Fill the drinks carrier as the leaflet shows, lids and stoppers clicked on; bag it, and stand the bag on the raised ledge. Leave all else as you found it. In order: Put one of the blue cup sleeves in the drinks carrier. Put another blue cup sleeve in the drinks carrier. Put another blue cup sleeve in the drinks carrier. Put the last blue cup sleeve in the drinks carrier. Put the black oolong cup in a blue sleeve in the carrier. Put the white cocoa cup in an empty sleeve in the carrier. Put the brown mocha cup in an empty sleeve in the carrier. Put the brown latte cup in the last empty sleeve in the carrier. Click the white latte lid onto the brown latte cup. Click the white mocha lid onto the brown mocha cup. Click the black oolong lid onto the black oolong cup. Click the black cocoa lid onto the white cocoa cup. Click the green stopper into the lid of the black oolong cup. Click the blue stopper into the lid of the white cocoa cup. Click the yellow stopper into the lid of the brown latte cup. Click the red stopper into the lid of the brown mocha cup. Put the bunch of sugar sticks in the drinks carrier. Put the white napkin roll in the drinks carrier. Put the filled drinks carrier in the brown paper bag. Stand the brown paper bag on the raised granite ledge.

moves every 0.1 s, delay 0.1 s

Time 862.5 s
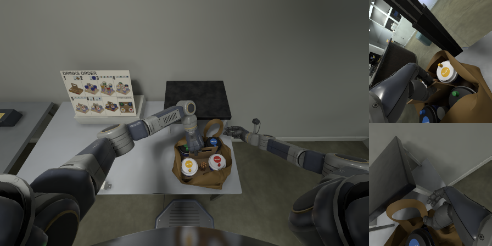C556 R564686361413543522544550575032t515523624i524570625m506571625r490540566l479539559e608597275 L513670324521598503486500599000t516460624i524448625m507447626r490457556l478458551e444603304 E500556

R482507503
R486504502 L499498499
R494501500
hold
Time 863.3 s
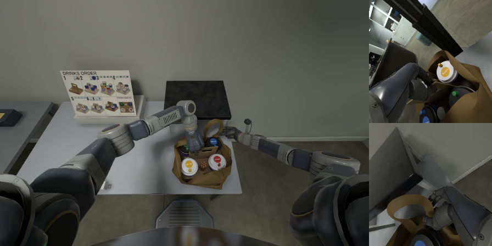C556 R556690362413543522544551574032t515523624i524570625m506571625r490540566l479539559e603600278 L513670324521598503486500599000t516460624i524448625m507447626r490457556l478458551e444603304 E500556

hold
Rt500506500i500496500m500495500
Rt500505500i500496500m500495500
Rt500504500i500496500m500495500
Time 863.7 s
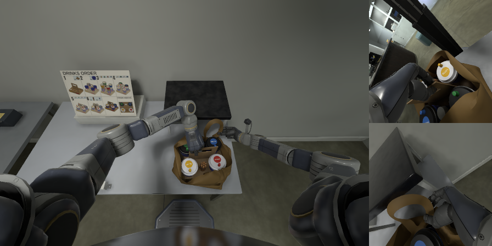C556 R556690362413543522544551574022t515529625i524566625m506566625r490540566l479539559e604600278 L513670324521598503486500599000t516460624i524448625m507447626r490457556l478458551e444603304 E500556

Rt500505500i500496500m500495500
Rt500505500i500496500m500495500 Lt507464479
Rt500505500i500496500m500495500
Rt500505500i500496500m500495500
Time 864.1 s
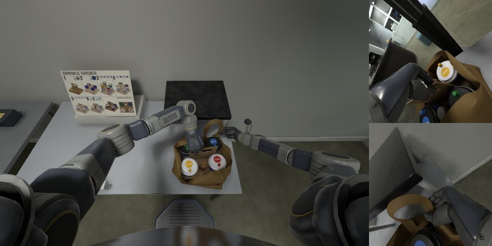C556 R556690362413543522544551574011t515535625i524561625m506559626r490540566l479539559e603600278 L513670324521598503486500599000t516460624i524448625m507447626r490457556l478458551e444603304 E500556

Rt500505500i500496500m500495500
Rt500505500i500496500m500494500
Rt500506500i500496500m500494500
Rt500506499i500495500m500494499
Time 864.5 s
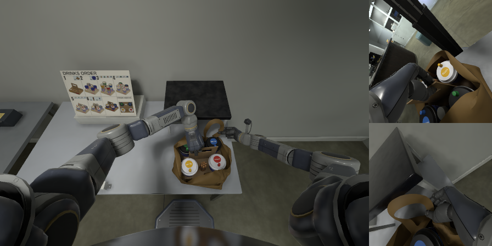C556 R556690362413543522544551574000t515540625i524556625m506553626r490540566l479539559e603600278 L513670324521598503486500599000t515460624i524448625m507447626r490457556l478458551e444603304 E500556

Rt500507499i500495500m500494499
Rt500503499i500494500m500497499
Ri500494498
Rt501515495i498494497m499491495
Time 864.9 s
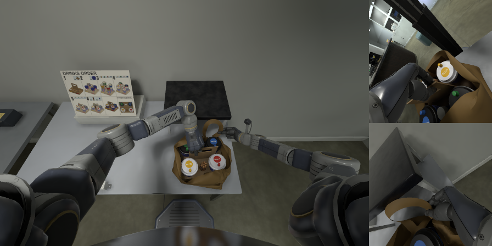C556 R556690362413543522544551574000t515540626i524552626m507551627r490540566l479539559e603600278 L513670324521598503486500599000t515460624i524448625m507447626r490457556l478458551e444603304 E500556

Rt503531487i496489495m498484491r500500497l500500498
Rt505544477i494484491m496478486
Rt506546475i494482490m496477485r500500497l501500497
Rr500500497
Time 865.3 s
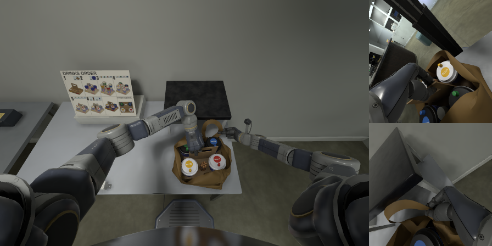C556 R556690362413543522544551574000t514540626i524548625m506550627r490540564l479539558e603600278 L513670324521598503486500599000t515460624i524448625m507447626r490457556l478458551e444603304 E500556

Rr500500497l501501498
Ri493481490m497481487r500500497l500500498
Rr500500497l500500498
Rl500500498
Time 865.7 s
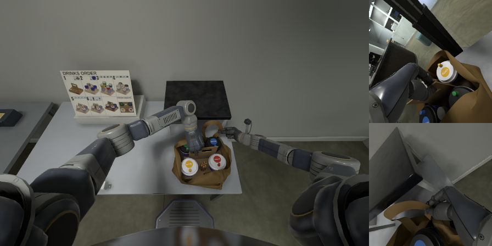C556 R556690362412543522544551574000t517543625i525550625m506547625r490540560l479540555e603600278 L513670324521598503486500599000t515460624i524448625m507447626r490457556l478458551e444603304 E500556

Rr500501498l500501498
Rr500501498l500501498
hold
R499498499r500501499l500501499
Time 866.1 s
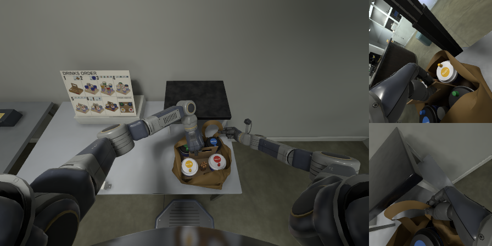C556 R556690362413543522544551574000t517543625i524551626m506547625r490541558l479540552e603600278 L513670324521598503486500599000t515460624i524448625m507447626r490457556l478458551e444603304 E500556

R499496499
R499494499r499501499
R500493499r499501499
R500493499r499502499
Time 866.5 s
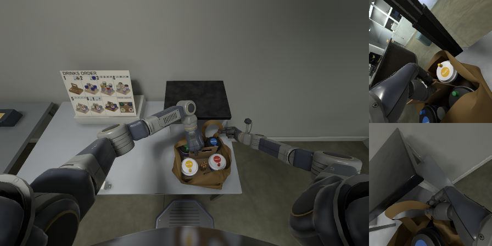C556 R556688362412543522543551574000t517543625i524551626m506547625r490542556l478541551e604599278 L513670324521598503486500599000t515460624i524448625m507447626r490457556l478458551e444603304 E500556

R500493499
R499493499r500501500
R500493499
R500493499
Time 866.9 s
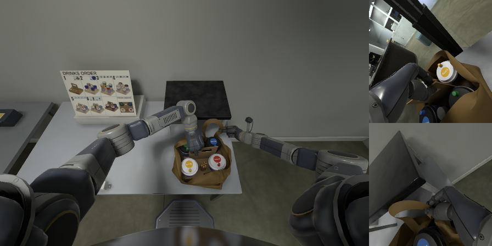C556 R557686363413543522544551574000t517543625i524551626m506547625r490543556l478542551e606597278 L513670324521598503486500599000t515460624i524448625m507447626r490457556l478458551e444603304 E500556

R499493499
R499494498
R500494498
R500493499 Lt506464480i495519491m498520488
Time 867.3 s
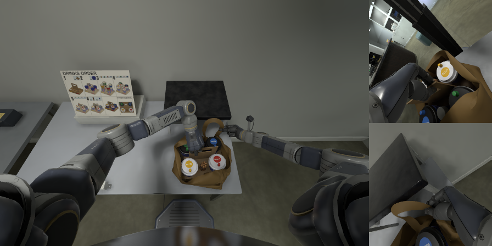C556 R557683362413543522544551574000t517543625i524551626m506547625r490543556l478542551e607595277 L513670324521598503486500599000t515460624i524448625m507447626r490457556l478458551e444603304 E500556

R500493499
R499493499
R499493499
R500493499 Li494518491m499519489
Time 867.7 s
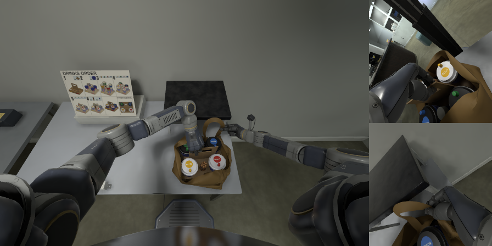C556 R557681363413543522544551574000t517543625i524551626m506547625r490543556l478542551e609593277 L513670324521598503486500599000t515460624i524448626m506447626r490457556l478458551e444603304 E500556

R500493499
R500494499
R499494498 Li493515492m499519488
R499493498
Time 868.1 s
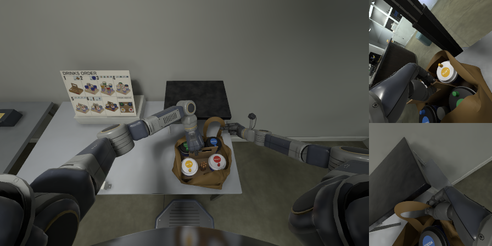C556 R558679363413543522544551574000t517543625i524551626m506547625r490543556l478542551e610591278 L513670324521598503486500599000t516461624i527449626m506447626r490457556l478458551e444603304 E500556

R499492499
R499492499t504541476
R499493499
R499493499
